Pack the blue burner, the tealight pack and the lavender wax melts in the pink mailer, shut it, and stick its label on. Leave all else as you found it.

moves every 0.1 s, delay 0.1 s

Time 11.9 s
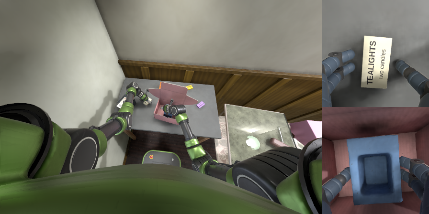C563 R515713344511593534596500471070t500456645i512543647m488543647e553657237 L464727377516597520580499440066t500542645i512459647m488459646e443643294

hold
hold
hold
R500498499 L501500498500499500500m500499501
R500500499
R500503499 L500500498500500500500
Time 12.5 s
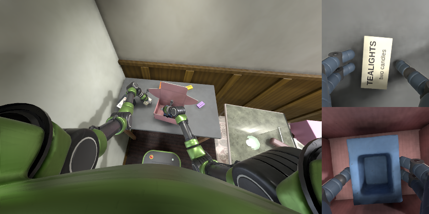C563 R515715344511593534596500471070t500456645i512543647m488543647e553657238 L464727377515597521580500440066t500542645i512459647m488459646e443643294

R500504499
R500505499
R500505499
R500505499
R500505499
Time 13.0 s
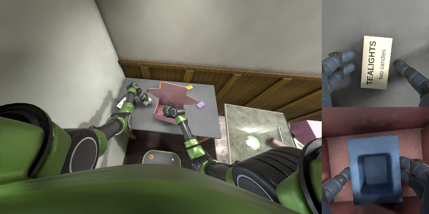C563 R515718344511593534596500471070t500456645i512543647m488543647e552657238 L464727377515597521580500440066t500542645i512459647m488459647e443643294

R500505499
R500498499 L500499499500500500500
hold
Lm500499500
hold
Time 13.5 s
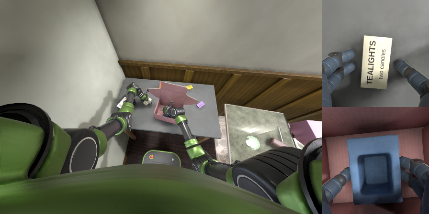C563 R515718344511593534596499471070t500456645i512543647m488543647e552657238 L464727377515597521580501440066t500542645i512459647m488459647e443643294

hold
hold
R501500498t500514499i500488499m500488499 Lt500495500i500505500m500504500
Rt500504500i500496500m500496500 Lt500488500i500512500m500512500
Rt500499500i500501500m500501500 Lt500488500i500512500
R500499499t500498500i500502500m500503500 Lt500488500i500512500m500512500
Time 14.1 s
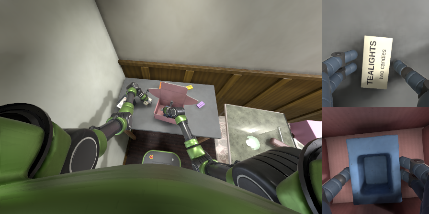C563 R515718344511593534596500471073t500454645i512544647m488544647e553657238 L464727377515597521580500440048t500533645i512468647m488467647e443643294

Rt500497500i500504500m500504500 Lt500499500i500501500m500502500
Rt500496500i500505500m500504500 Lt500495499i500504499m500505499
Rt500490500i500510500m500509500 Lt500492498i500507498m500506498
Rt500492500i500508500 Lt500489497i500509498m500509498
hold
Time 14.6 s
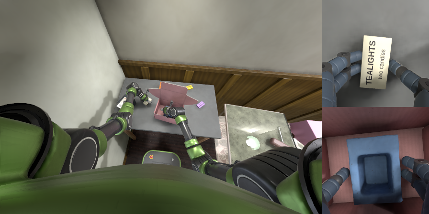C563 R515718344511593534596500471091t500445646i512553647m488553647e552657238 L464727377515597521580500440038t500527645i512473646m488472646e443643294

Li500509499
Lt500491498i500509498
hold
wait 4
R500488497 L497488498500499499500
R499475494 L493476496500498498500
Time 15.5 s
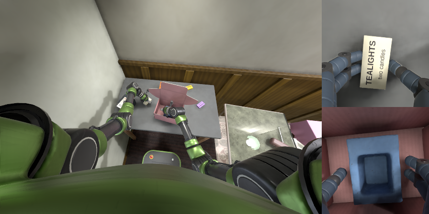C563 R515717344511593534596500471094t500444646i512555647m488555647e553657238 L464726377515597521580500440037t500527645i512473646m488473646e443644294

R499457491 L489462488500494495500
R501446489500501500500 L489453477500491491500
R510441488500503502500 L497451466500488490500
R522443488500505503500 L507452460500487491500
R536449489500507504500 L521456459499488494500
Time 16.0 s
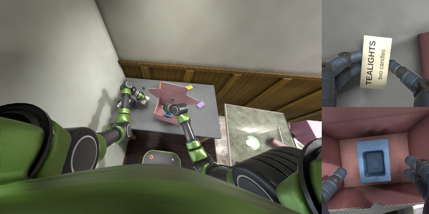C563 R517696340510593534595502469094t500444646i512555647m488555647e554657234 L462708368523595524587491451037t500527645i512473646m488473646e442652277

R546455490501508505500 L533459463498489497500
R552460492501509506500 L545465467498491501500
R555463493501510506500 L551470471497492503500
R556465494500510506500 L555478472498493504500
R557467495500510506500 L557484473498494505500
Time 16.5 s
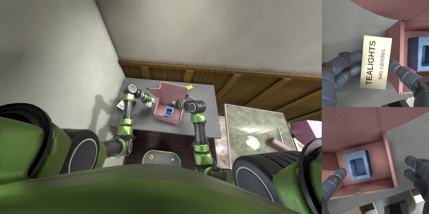C563 R538679337506594534589511457094t500444645i512555647m488555647e554657229 L479694355518595524593491464037t500527645i512473646m488473646e445656262

R558468496500510506500 L558493473499496505500
R559471499500511505500 L559499474500496504500
R560476505500512505500 L560505477501497504500
R559484512499513504500 L559508481501497503500
R556497522498513503500 L552509487501498502500
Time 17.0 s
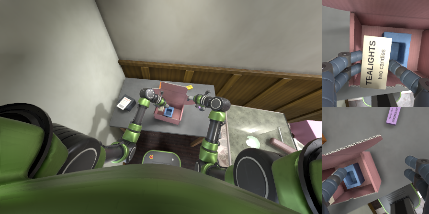C563 R563668339503594533580518443094t500444645i512555647m488555647e555657236 L504694345509597524595498470037t500527645i512473646m488473646e449656258

R551511529496513501500 L540508492501498501500
R543526533495512499500 L524505496
R534538534494511498500
R526546533494510497500 L503500498500500500500
R521551531494509495500 L500499498
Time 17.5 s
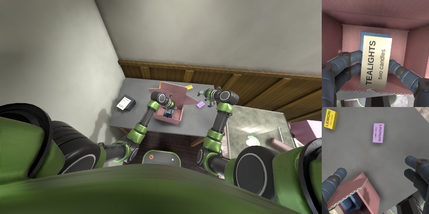C563 R581679352508597525569513429094t500444645i512555647m488555647e560656249 L514696343507596525596500472037t500527645i512473646m488473646e452656259

R517554529495508494500
R514556527495508494500
R511558525496507494500
R509558521497506494500
R506552515499504495500
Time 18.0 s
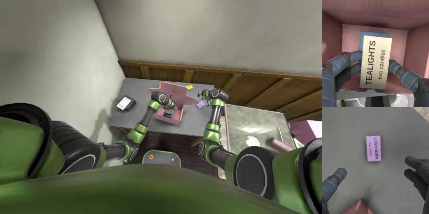C563 R588703364517597516561502421094t500444645i512555647m488555647e562653259 L515696343507597525596500472037t500527645i512473646m488473646e452656259

R504541509500503497500
R502525504
hold
hold
hold
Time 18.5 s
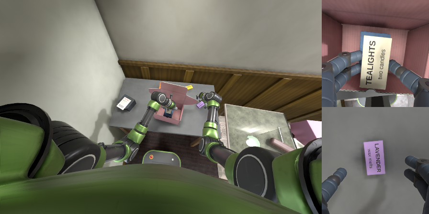C563 R590714366520597515559501419094t500444645i512555647m488555647e563653261 L515696343507597525596500472037t500527645i512473646m488473646e452656259

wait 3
R498499500 L498500500
hold
hold
R499499499
hold
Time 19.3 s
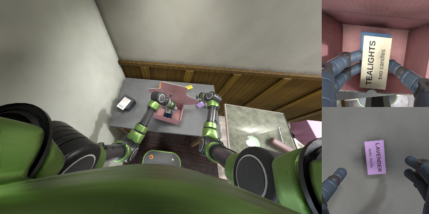C563 R589714366520597515559501419094t500444646i512555647m488555647e563653261 L514697343507597525596500472037t500527645i512473646m488473646e452656259

hold
R502509500 L500510501500499500500
R504518502 L500522502
R506527504 L500533504500499500500
R506529505 L500537504500499500500
R506526504 L500531502
R504519502 L500522500
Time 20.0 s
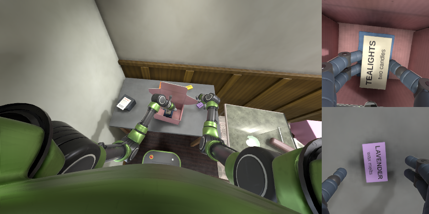C563 R591723368520597515559501419094t500444645i512555647m488555647e564651265 L514708344507597525596500473037t500527645i512473646m488473646e452656259

R502510500 L499511499
hold
L499501499
hold
hold
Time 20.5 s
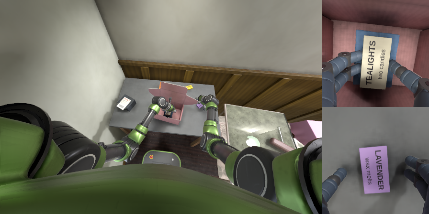C563 R592727369520597515559501419094t500444645i512555647m488555647e565651266 L514712345507597525596500473037t500527645i512473646m488473646e452656259

Rt500504500i500496500m500496500 Lt500493499i500506499m500505499
Rt500512500i500488500m500488500 Lt500498500i500502500m500502500
Rt500512500i500488500 Lt500501500i500499500m500499500
Rt500512500i500488500m500488500 Lt500502500i500498500m500498500
Rt500512500i500488500m500488500 Lt500503500i500497500m500496500
Rt500512500i500488500m500488500 Lt500504500i500496500m500495500
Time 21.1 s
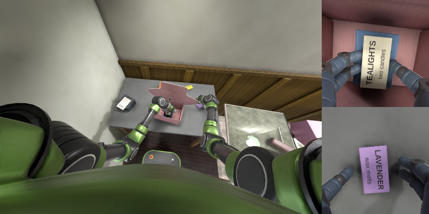C563 R592727369520597515559501419068t500458646i512542647m488543647e565651266 L515712345507597525596500473041t500529645i512471647m488472646e452656260

Rt500512500i500488500m500488500 Lt500509500i500491500m500489500
Rt500512500i500488500m500488500 Lm500489500
Rt500505500i500495500m500489500 Lm500489500
Rt500505500i500495500m500495500 Lm500492500
Rt500501500i500499500m500499500 Lm500496500
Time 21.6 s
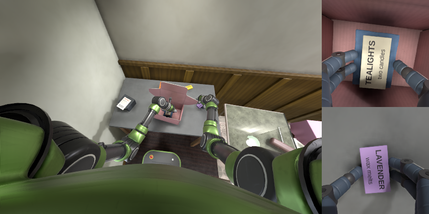C563 R592727369520597515559501419040t500472646i512528647m488528647e565651266 L514712345507597525596500473060t500538645i512463647m488460646e452656260

Rt500506498i500496499m500498499 Lm500502500
Rt500510497i500493498m500494498 Lm500504500
Rt500512496i500490497m500491498
hold
hold
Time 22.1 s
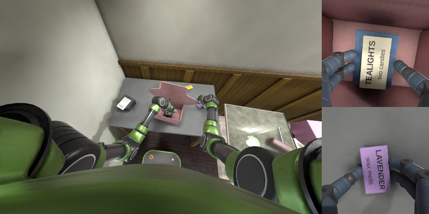C563 R592727368520597515559501419037t500474645i512527647m488528646e565651266 L514712345507597525596500473060t500539645i512462647m488461646e452656259

Lm500501500
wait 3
R499488496500499500500 L499487497t500508500i500493500m500494500
R498476490500498500500 L498474496
R498465475501496501500 L494457495501501499500i500494500
R498462460502493502500 L488446496502502497500
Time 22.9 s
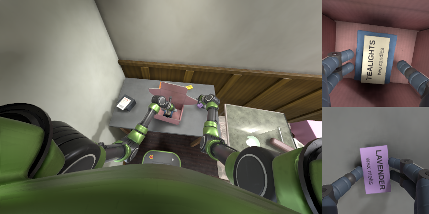C563 R592721365520597516560501420037t500474645i512527647m488528646e564652261 L514705344507596525596500473072t500546645i512456647m488456646e451656258

R495466447503490502500 L477443501505504495500
R489471441503488502500 L467445508507507493500
R480476440502487502500 L460450515509509492500
R470478444502487501500 L456454520509510492500
R460478454502487500500 L454458524510511491500
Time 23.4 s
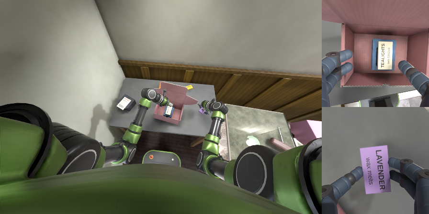C563 R586709343514596523573506431037t500474645i512527647m488528646e556657239 L501682348520592533593494463074t500546645i512456647m488456646e448657258

R451477465501487500500 L453460528510512491500
R444474477500488500500 L454463532511512491500
R441473487500488500500 L457466538511512492500
R438474495499489500500 L463472545511512493500
R437476501499489499500 L470478552510512493500
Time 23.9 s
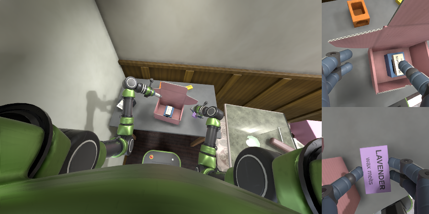C563 R564698333510596526584506446037t500474645i512527647m488528646e552657226 L483667363538582542583489446074t500546645i512456647m488456646e445654269

R436480505499489499500 L479487558510512494500
R435485507499489499500 L487495562509512496500
R435492508499489499500 L495505563509513498500
R435498510499489499500 L501513562508513500500
R435504513499489499500 L505521560507514501500
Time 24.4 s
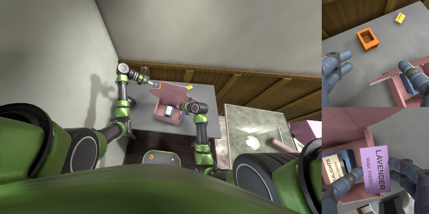C563 R536693336509596525591502459037t500474645i512527647m488528646e554657230 L478666389551574544571493430074t500546645i512456647m488456646e442644293

R438507517499489499500 L507524558507513502500
R447508516499491499500 L507523548506512503500
R460507514499493499500 L506518537505509503500
R476504508 L504511520
L502504508
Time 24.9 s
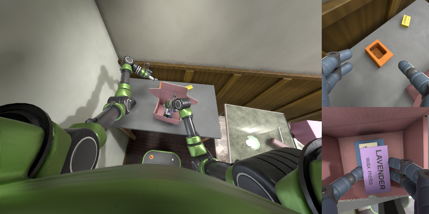C563 R515696342508597525596500471037t500474645i512527647m488528646e552657240 L481674408556572540558500419074t500546645i512456647m488456646e442627313

R497500499
hold
R500499499500500501500 L501499498500500500500
hold
hold
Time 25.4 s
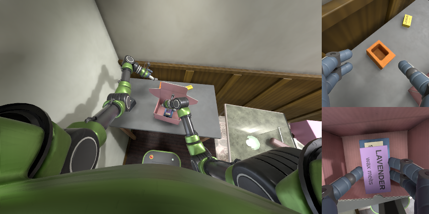C563 R514696343507597525596500471037t500474645i512527647m488528646e551657242 L481675409556572540558500419074t500546645i512456647m488456646e442626315

hold
hold
R501499498
R502499498 L501498497
R502500498
hold
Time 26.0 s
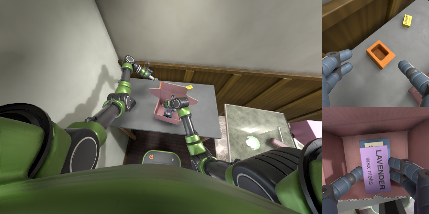C563 R515696342507597525596501471037t500474645i512527647m488528646e552657241 L481675409556572540558500419074t500546645i512456647m488456646e442627314

hold
hold
R501506503500501500500
R501514506500502500500t500509498m500491498
R501521508500503500500
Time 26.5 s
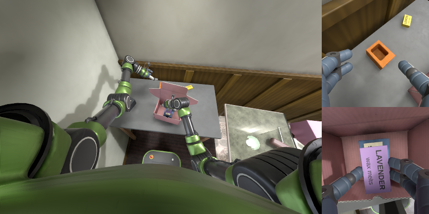C563 R515698343507597524595501470037t500474645i512527647m488528646e551657242 L481675409556572540558500419074t500546645i512456647m488456646e442627314

R501524506
R501521503
R500515500
R500508499
hold
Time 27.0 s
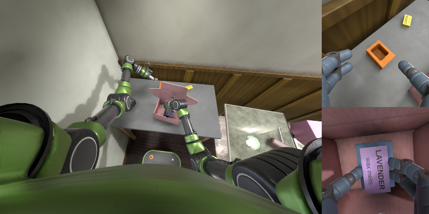C563 R515706345508597524595500468037t500473645i512527646m488528646e551657243 L481675409556572540558500419074t500546645i512456647m488456646e442627314

hold
hold
Rt500507498i500493498m500494498
Rt500503500i500498500m500498500
Rt500499500i500501500m500501500
Rt500498500i500502500m500502500
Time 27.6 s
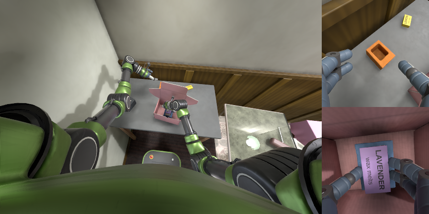C563 R515707345508597524595501468040t500472645i512528647m488529647e551657243 L481675409556572540558500419074t500546645i512456647m488456646e442627314

Rt500497500i500503500m500503500
Rt500496500i500504500m500504500
Rt500488500i500511500m500512500
Rt500484500i500514500m500514500
Ri500512500
Rt500493500
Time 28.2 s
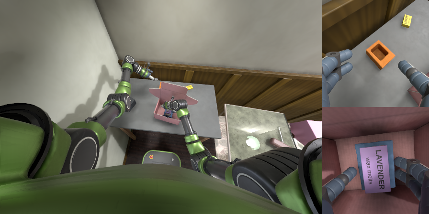C563 R515707345508597524595501468069t500456646i512542647m488542647e551657243 L481675409556572540558500419074t500546645i512456647m488456646e442627314

hold
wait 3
R500497499
R500488497
R501476494501499500500
R506466488504494501500
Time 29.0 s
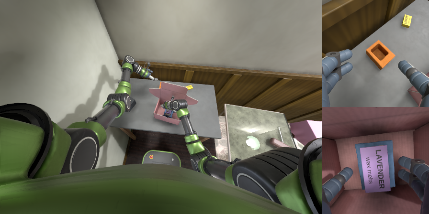C563 R515705345508597524595501469073t500454646i512545647m488544647e551657242 L481675409556572540558500419074t500546645i512456647m488456646e442627314

R513462482507489502500
R519467479510485503500
R523475480511483503500
R525483482512482502500
R525487484512482501500 L501499499
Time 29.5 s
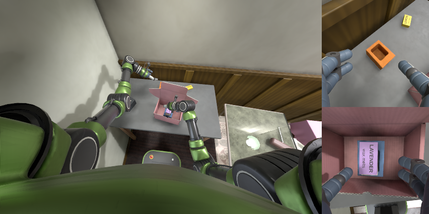C563 R521691338499593536599506486073t500454646i512545647m488544647e554657231 L481675409556572540558500419074t500546645i512456647m488456646e442627314

R525488484513482501500
R525488484513482501500
R525488484514482500500
R525489484515483499500
R525489484515484498500
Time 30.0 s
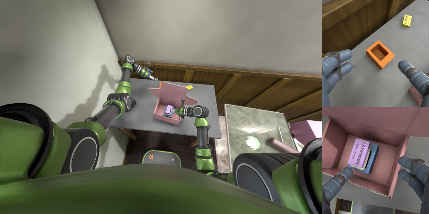C563 R532686332486584552599508515073t500454646i512545647m488544647e553657220 L481675409556572540558500419074t500546645i512456647m488456646e442627314

R524489485515484498500
R521491487513487498500
R516493490511490499500
R509496493506494499500
R504498497503497499500
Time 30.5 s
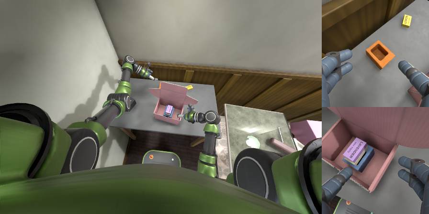C563 R540682327476573563594501535073t500454646i512545647m488544647e549656215 L481675409556572540558500419074t500546645i512456647m488456646e442627315

hold
R501499499
hold
hold
R500497499 L500497498
R500491499e500491502 L500490498e500489502
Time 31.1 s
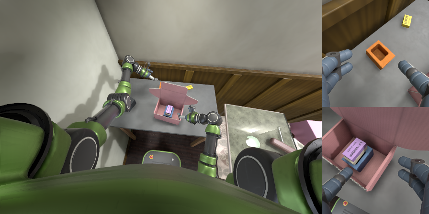C563 R541682327475573564593500536073t500454646i512545647m488544647e549656215 L481674409556572540558500419074t500546645i512456647m488456646e442627314

R500482499e500482502 L500481499e500480502
R500474499e500475502 L500472499e500473502
R500470499e501474502 L500469498e500472502
R500470499e501474502 L500470498e500472501
R500475499e500474501 L500475498e500471502
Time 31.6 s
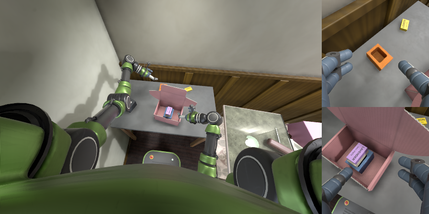C563 R541681327475573564593500536073t500454646i512545647m488544647e549656215 L481673409556572540558500419074t500546645i512456647m488456646e442627314

R500485499e500481501 Le500478502
L500493499
hold
hold
hold
hold
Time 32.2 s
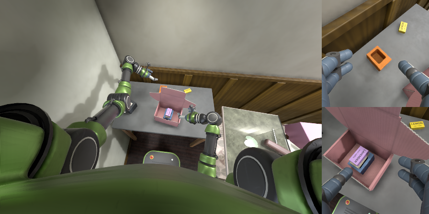C563 R541682327475573564593500536073t500454646i512545647m488544647e549656215 L481675409556572540558500419074t500546645i512456647m488456646e442627314

hold
B497499500
B487497500
B472493501
B461490501
B461490501
